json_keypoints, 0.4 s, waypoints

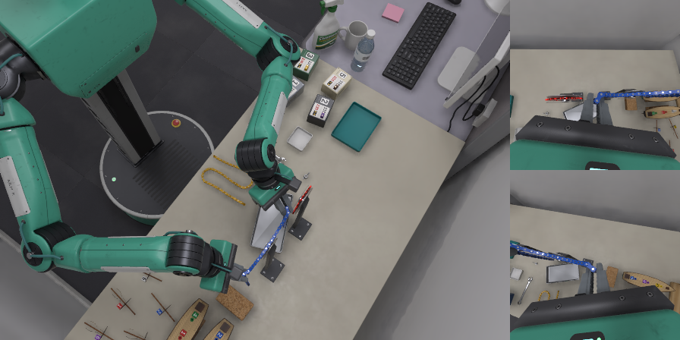R 769 -166 380, 48 29 -83, 52 -86 0, 7. L 739 28 379, 56 -2 -83, -6 -100 -1, 7. Camera 863 -232 1422, -23 26 -94, 73 68 0
{"right": {"points": [711.6, -201.4, 479.7, 762.2, -154.8, 380.4, 776.2, -178.0, 380.4]}, "left": {"points": [672.5, 30.9, 478.6, 738.3, 14.4, 378.7, 740.1, 41.7, 379.1]}}

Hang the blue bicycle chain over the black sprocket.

{"right": {"points": [719.0, -195.4, 390.6, 761.8, -141.9, 291.6, 775.3, -156.6, 291.5]}, "left": {"points": [677.3, 15.0, 389.7, 743.8, 2.1, 290.1, 744.8, 22.3, 290.2]}}
